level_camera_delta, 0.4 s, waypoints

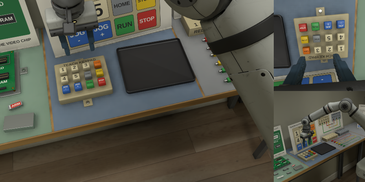R -156 563 532, 0 100 0, -97 0 -25, 52. Camera 685, -1 82 57, 100 2 0

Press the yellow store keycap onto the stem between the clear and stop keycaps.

R488485503500500500558
